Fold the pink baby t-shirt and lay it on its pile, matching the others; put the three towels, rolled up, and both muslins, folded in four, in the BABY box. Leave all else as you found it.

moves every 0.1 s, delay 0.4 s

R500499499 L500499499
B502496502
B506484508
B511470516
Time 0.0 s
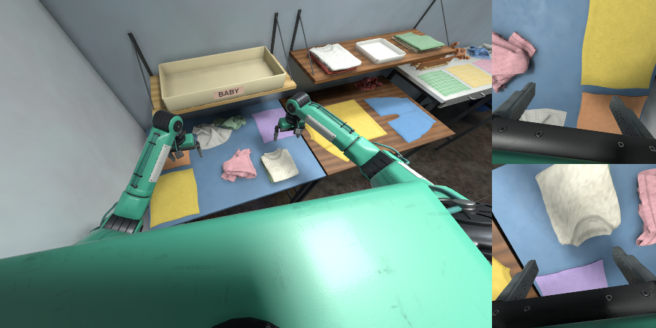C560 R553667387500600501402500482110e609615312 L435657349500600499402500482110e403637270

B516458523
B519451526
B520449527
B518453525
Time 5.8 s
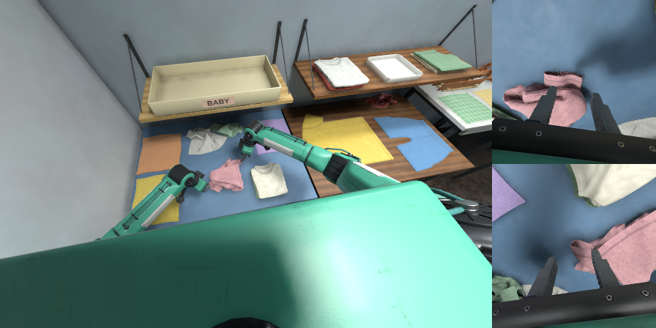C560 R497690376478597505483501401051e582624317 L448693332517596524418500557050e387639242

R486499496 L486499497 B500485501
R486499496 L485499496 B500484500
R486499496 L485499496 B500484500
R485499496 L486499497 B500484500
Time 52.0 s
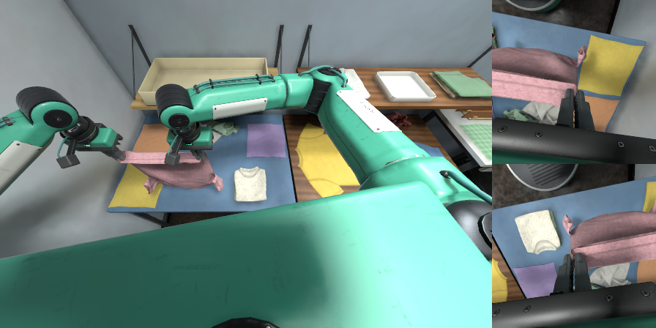C560 R463614324500600507400499500004e551570348 L398616323501600507400501501003e345585246

hold
hold
hold
hold
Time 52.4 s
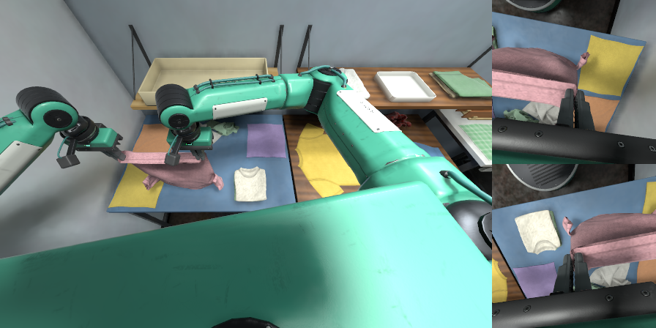C560 R463614324500600507400500500004e551570348 L398615323501600507400501501003e345585246

hold
hold
hold
hold
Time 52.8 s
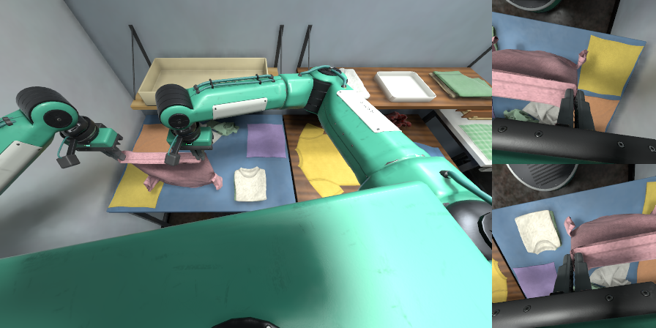C560 R463614324500600507400500500004e551570348 L398615323501600507400501501003e345585246

hold
hold
hold
hold
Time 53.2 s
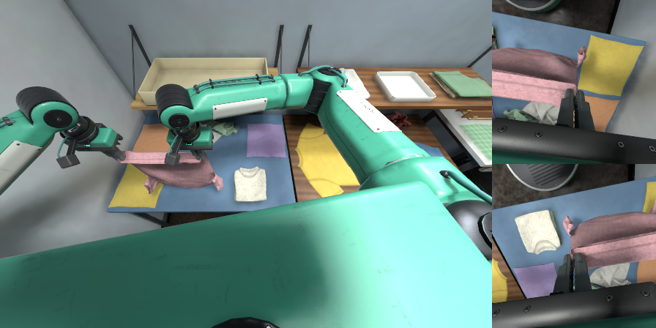C560 R463614324500600507400500500004e551570348 L398616323501600507400501501003e345585246

hold
hold
hold
hold
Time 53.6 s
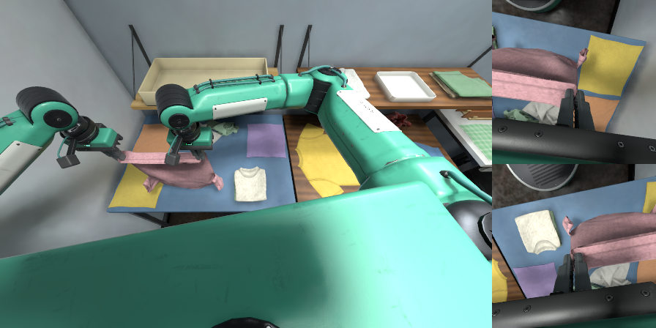C560 R463614324500600507400500500004e551570348 L398616323501600507400501501003e345585246

hold
hold
hold
hold
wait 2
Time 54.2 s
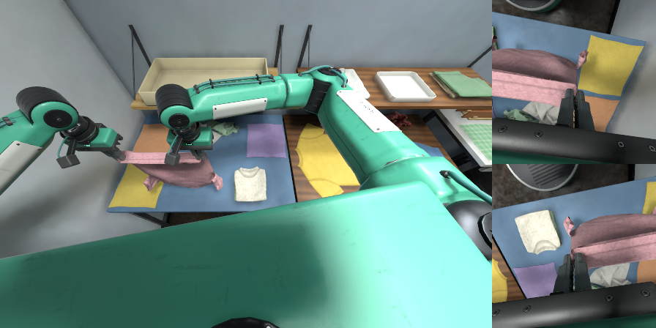C560 R463614324500600507400500500004e551570348 L398616323501600507400501501003e345585246

hold
R501504485499500499500 L500504485498500501500
R501509471497500499500 L500509471496500501500
R501512467496500500500 L499510467496500500500
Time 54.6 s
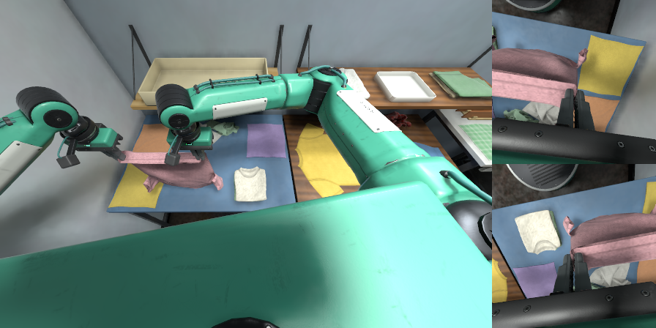C560 R463614324500600507400500500004e551570348 L398616323501600507400501501003e345585246

R501512470495500500500 L500511470496500500500
R502512475495500500500 L501512475496500500500
R502512480496500500500 L501512480496500500500
R501513487496500500500 L500512486496500501500
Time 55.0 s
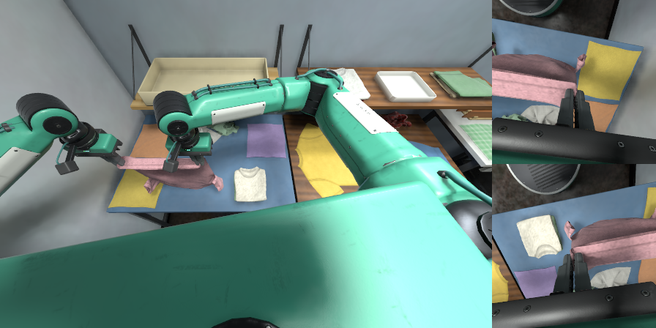C560 R462617318500600504400500500004e549572347 L398618317500600504400500501003e344584241

R501514491496500500500 L500513491496500501500
R502514496497500500500 L500513496497500500500
R502514499498500500500 L501513499497500500500
R502514502498500500500 L501513501
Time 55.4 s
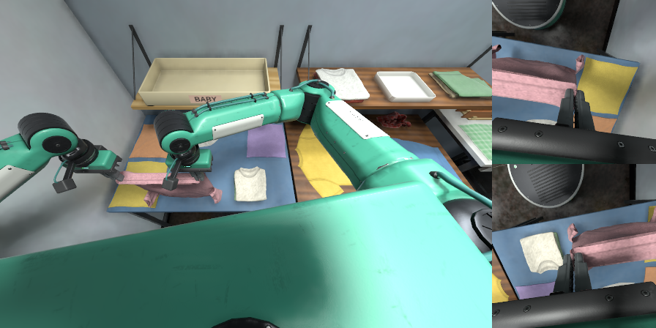C560 R462622308500600498400500501004e547579346 L398623306501600499400501501003e342580234

R502515503497500500500 L501514503498500501500
R502515504 L501514504498500501500
R502515505498500500500 L500514505498500501500
R501516508498500500500 L500515507498500500500
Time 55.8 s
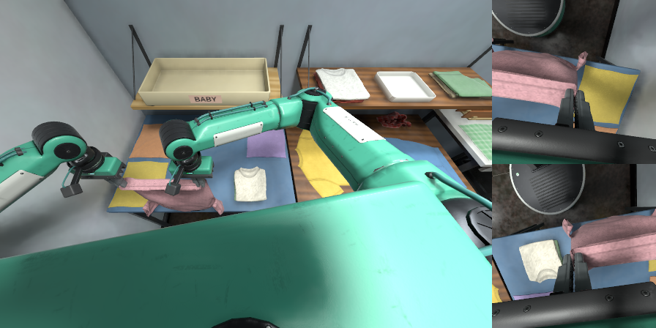C560 R462628306500600493400500500004e548583344 L398629304501600493400501501003e343582234

R502516511e506504499 L501515511
R502516516499500500500e507503499 L501515516499500501500
R502516521498500500500e507504499 L501515520499500501500
R502518524e507505499 L501516523
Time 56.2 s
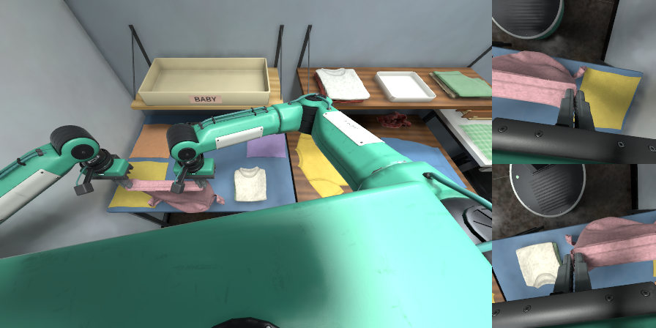C560 R462635308500599490400500500004e550587343 L398636306500599490400500501003e344587236

R502518525499500500500e506504499 L501516524499500500500
R502517525 L500516524
R502517524 L500516523500500501500
R502518523 L501516522
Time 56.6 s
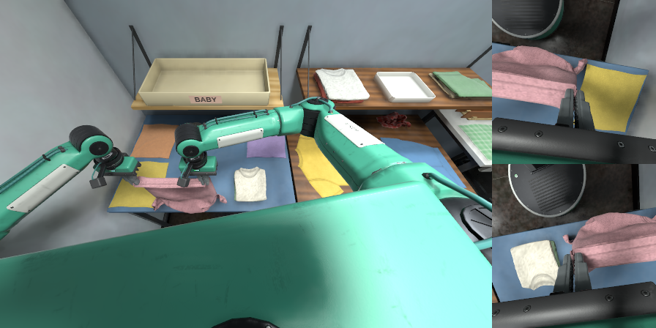C560 R462642315500599487400500500004e553589343 L398644313500599488400501501003e348593242

R502518523 L501516521
R502518523 L501516522
R502518522501500500500 L501516522502500500500
R502518522502500500500 L500516522
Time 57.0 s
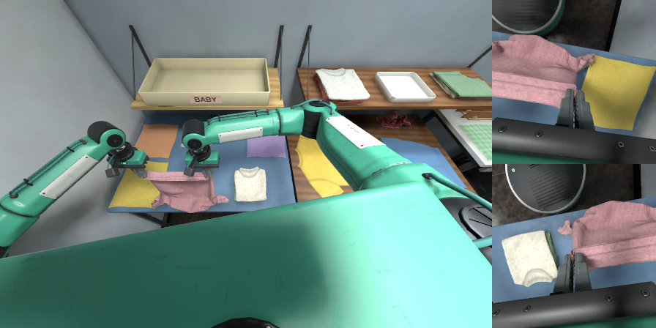C560 R462650326500599486400500500004e555591342 L398652324501599486400501501003e353600250

R501518523503500501500 L500517522502500501500
R501518523 L501517522503500501500
R502518523502500500500e494502499 L501517522
R502518523503500500500e493501499 L500516522503500501500
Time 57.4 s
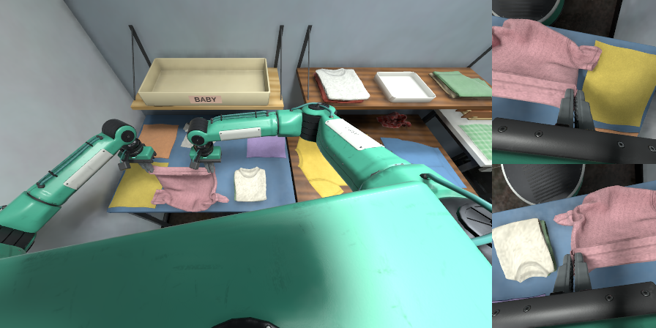C560 R462658336500599486400500500004e555593341 L398659334501599487400501501003e357604257

R502518523503500500500 L500516522
R503518523503500500500 L501516522503500500500
R502518523503500500500 L501516522503500500500
R502517523503500500500 L500516522504500501500
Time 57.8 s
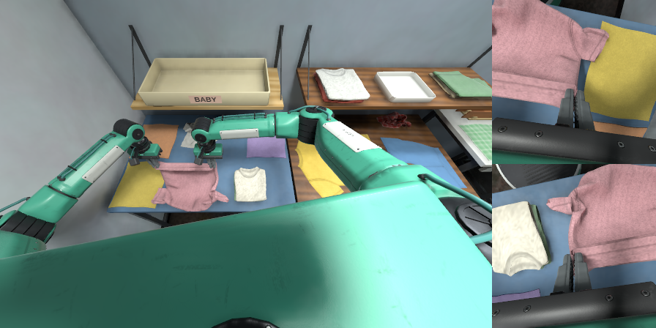C560 R462666346500599489400500500004e553595340 L398667344500599489400501501003e363608264

R502518524504500500500 L500517523504500501500
R502518525504500500500 L501516523504500501500
R502518524504500500500 L501516523504500500500
R503517523504500500500 L501515523504500500500
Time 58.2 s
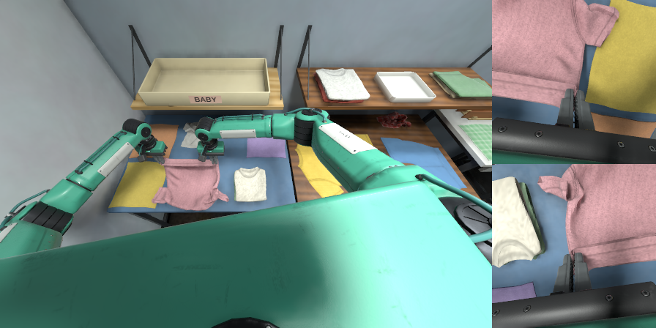C560 R462674356500600493400500500004e551597339 L398675354501600493400501501003e368611270

R503516522504500500500 L500515521504500501500
R503515522504500500500e484502496 L500514520504499501500
R502514521504500500500 L501513519504499500500
R502513519504500500500 L501512518504500501500
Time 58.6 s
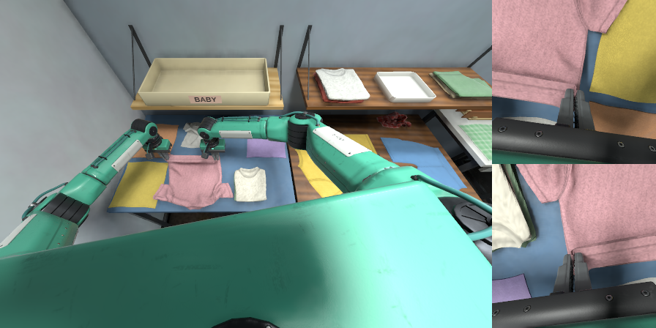C560 R462682366500600497400500500004e546599337 L398683365501600498400501501003e375613276

R502513518504500500500 L500511517503500501500
R502512517503500500500 L500510516503500501500
R503512517503500500500 L501510516503500500500
R503511516503500500500 L501510515503500500500
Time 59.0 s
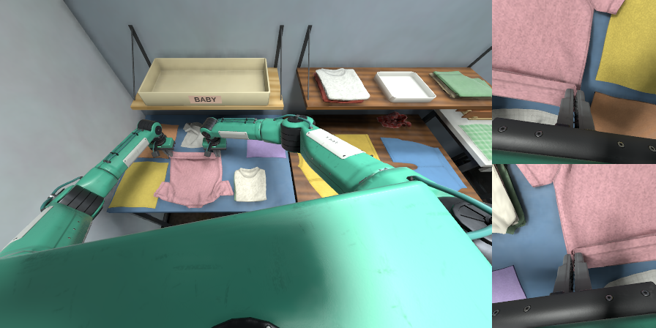C560 R462689375500600502400500500004e540600335 L398690374501600503400501500003e382614282

R502510515503500500500 L501509514503500501500
R503509514503500500500 L501508512
R502508512503500500500 L500507511502500501500
R503505507 L501503507
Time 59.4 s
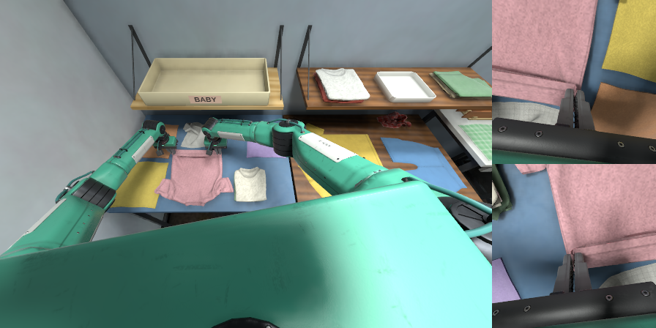C560 R462695383500600506400500500004e534602332 L398696382501600507400501501003e389615288

L501500501
hold
hold
hold
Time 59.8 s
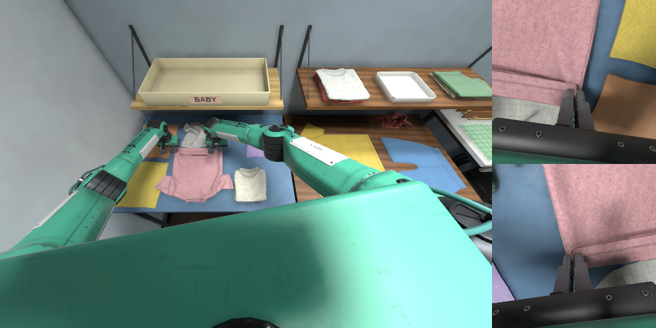C560 R462699390499600510400499500004e525603328 L398700388500599510400500501003e396614294

R503498500501500499536 L500497501501500500537
R504496502502500499500 L500496503
R505494503504500500500 L499494503502500500500
R506493502505500500500 L499492502504500500500
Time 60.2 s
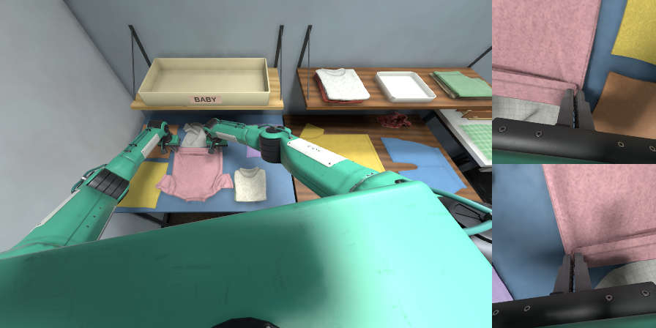C560 R462700390499599510400499500004e524604328 L398701389500599511400500501003e396614295

R510489501506500500500 L494489501506500500500
R514484501508500500500 L489486501508500500500e482499489
R517483502509500500500e533489515 L488483501509500500500
R516484501509500501500 L489481500509500500500
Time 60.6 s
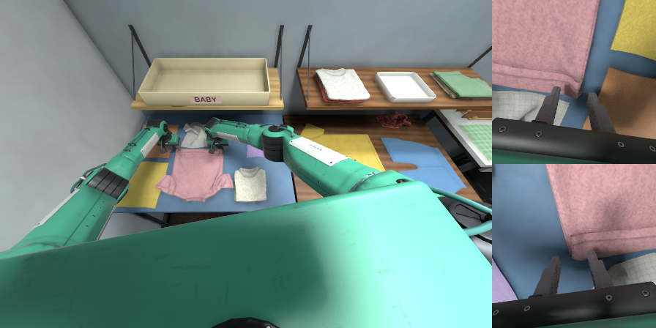C560 R464699392500599514400500500040e527603329 L398700390500599513400500501040e396613295

R513489502508500501500 L494483496507500500500
R510494502506500500500 L499485492505500500500
R507496502505500500500 L502486486504500500500
R506496501505500500500 L503487478503500500500
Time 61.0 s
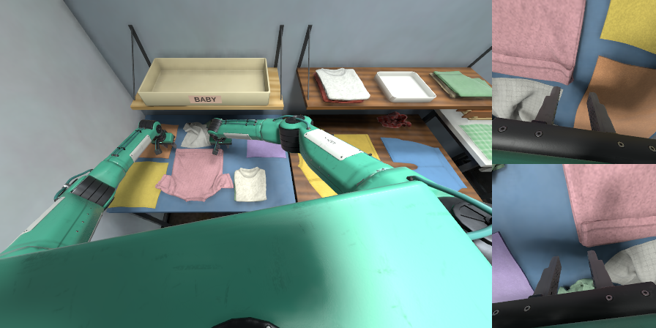C560 R469693393501596527400500500040e540600335 L393693391500597525400500501040e388613289

R506497501505500500500 L506487471503500500500
R505497502505500500500 L508488466
R504498502504500500500 L512489461501500500500
R503498502 L513491462
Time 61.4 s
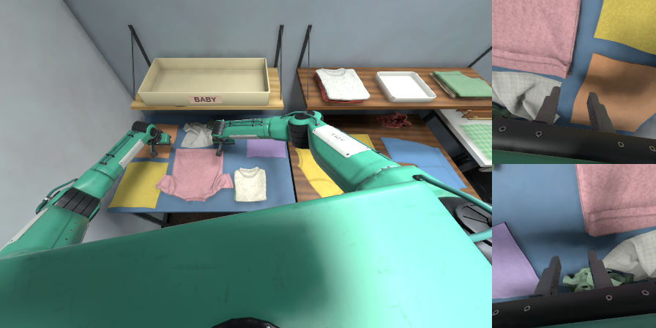C560 R473690394500593536400500500040e548598338 L392688386500595532400500501040e379614280

R503499501501500500500 L509494476
L504498491
hold
R501499500
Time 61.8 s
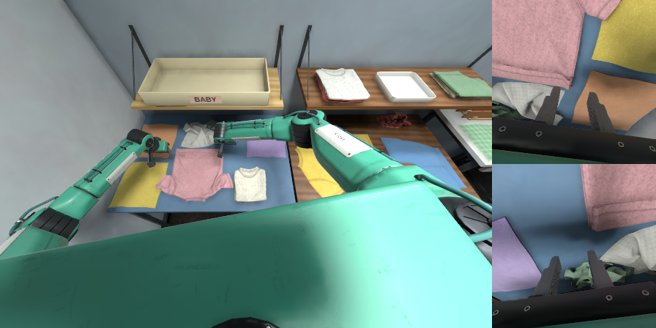C560 R474690396500591542400500500040e550598338 L395683371500594535400500501040e370615266

hold
L501498499
R501498498
R501498499
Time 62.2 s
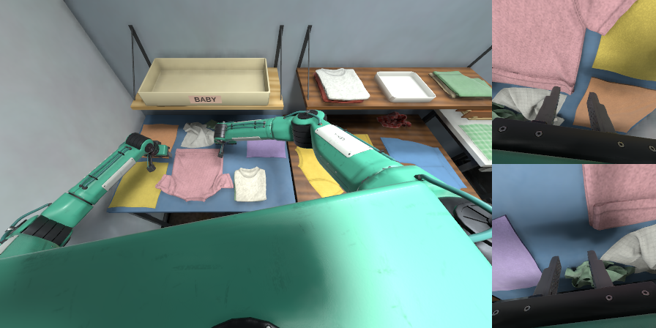C560 R474690396500591542400500500040e551598338 L397682367500594534400500501040e367615261

hold
hold
hold
R501498498
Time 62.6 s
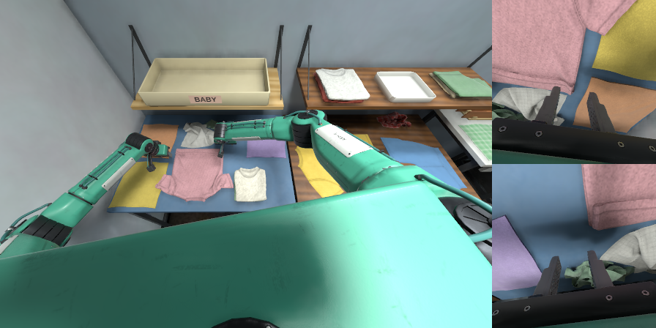C560 R474689396500591542400500500040e551598338 L397682367500594534400500501040e367615261

L501498499
Re499501502 Le498501503
hold
Re501504503 Le498506502
R501498500e502506503 Le498508502
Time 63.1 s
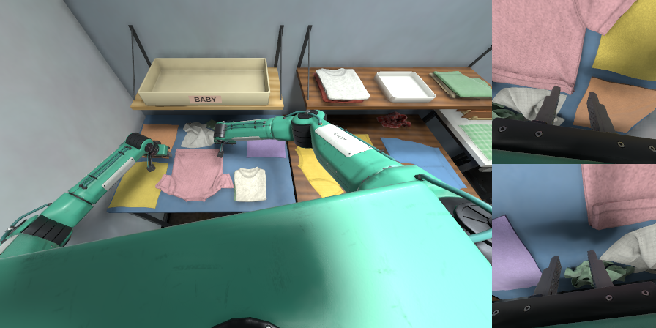C560 R474689396500591542400500500040e551598338 L397682367500594534400500501040e367615261

Re503508503 L501498499e498510502
Re503507503 Le498510502
Re503508504 Le498511502
Re503509504 Le497512502
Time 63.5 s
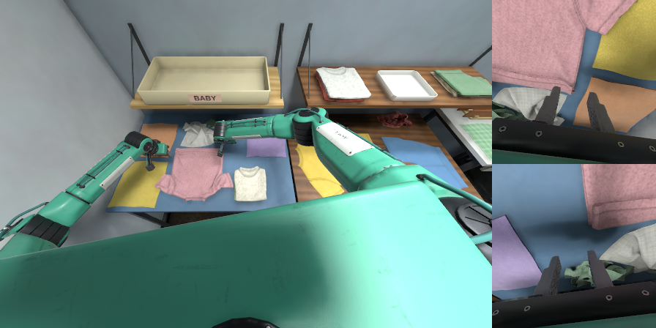C560 R474687396500591542400500500040e551596339 L397679368500594534400500501040e366613261

Re504509504 Le497513503
Re504510504 Le497514503
Re504510504 Le497514503
Re503510504 Le497514503
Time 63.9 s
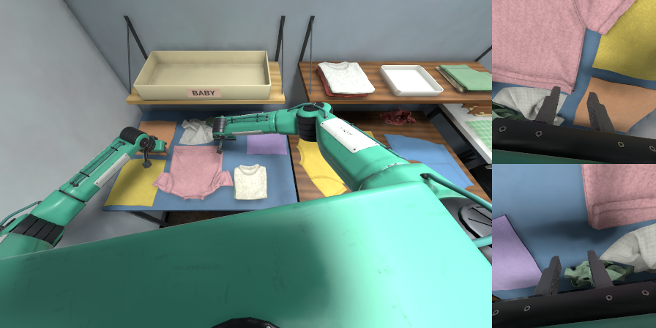C560 R474680396500591542400500500040e554592341 L397673367500594534400500501040e364611261

Re503511503 Le497514503
Re503511503 Le497514504
Re503511503 Le497515504
Re503511503 Le497515504
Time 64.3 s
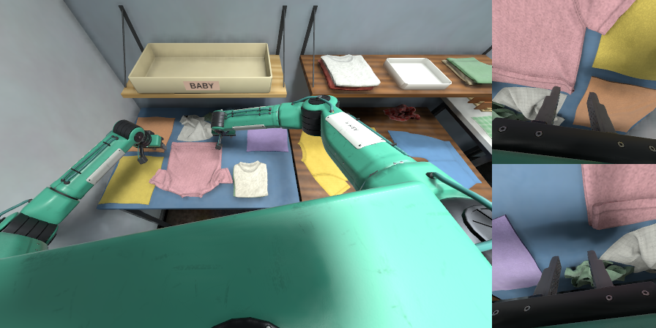C560 R474671396500591542400500500040e556588343 L397664368500594534400500501040e362609262

Re502511503 Le498515504
Re502511503 Le498515504
Re502511503 Le498515504
Re502511503 Le499516504
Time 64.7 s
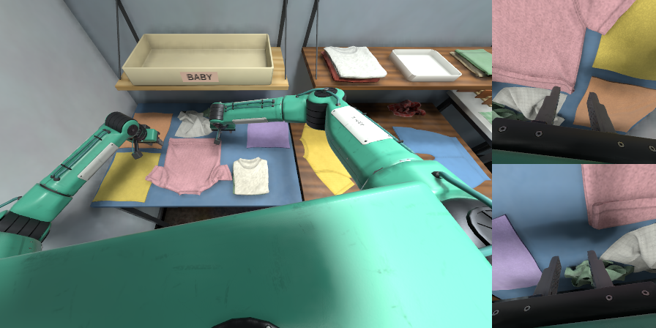C560 R474662396500591542400500500040e558583345 L397655368500594534400500501040e360605263

R501500499e501511502 L501499499e499515504
Re501510502 L501499499500500500500e498513504
Re501509502 Le499511504
Re500508501 L501499499e500510504
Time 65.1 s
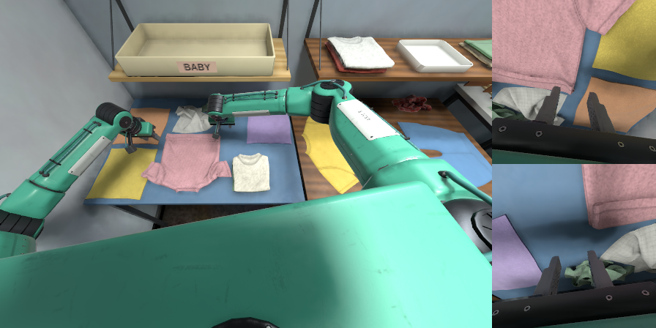C560 R474653396500591542400500500040e560578346 L397646368500594534400500501040e359602264

Re500507501 Le500509504
Re499507501 Le500508504
Re499506501 L501499499e500507503
Le501505503
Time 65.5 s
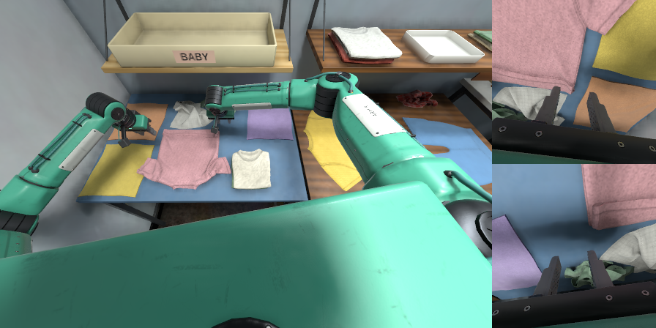C560 R474645396500591542400500500040e561574347 L397637368500594535400500501040e358600265

R502500500 L501500499
hold
R501500499
hold
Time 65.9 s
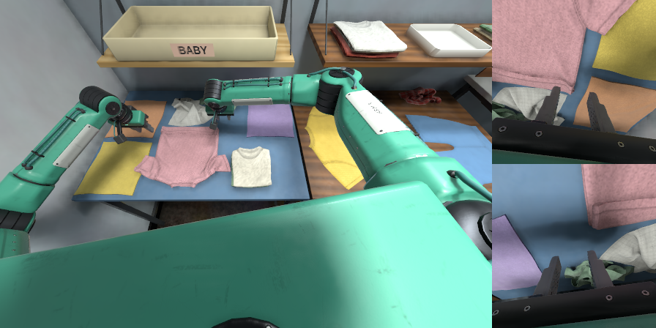C560 R474640396500591542400500500040e562571348 L397632368500594534400500501040e357598266

hold
hold
R491503487499500500520 L506509503500500500520
R481507476497500500500 L510518507
R478510473496500500500 L511522508
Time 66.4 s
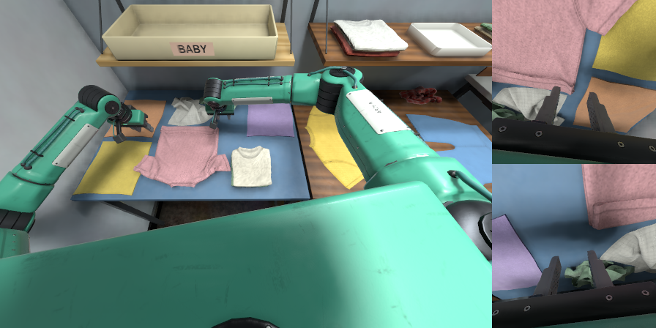C560 R474639396500591542400500500040e562571348 L396632368500594534400500501040e357598266

R480510475496500500500 L510521508
R482509478497500500500 L509519508
R483509482498500500500 L509517508
R486510487498500500500e484506497 L507516507
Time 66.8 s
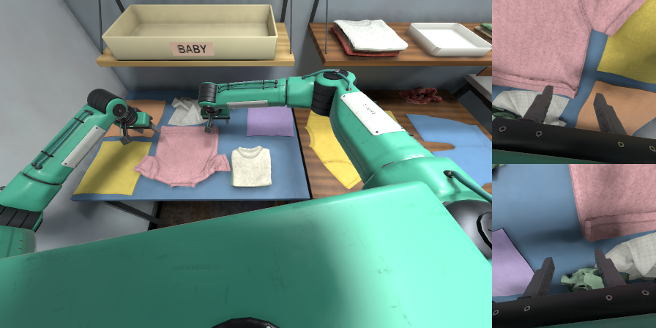C560 R469642390500592539400500500060e559572348 L399638370500594534400500501060e359600267

R489510492e486506497 L505516507
R491510496e488506497 L503514507
R491510498 L503513508
R492510500 L503512508
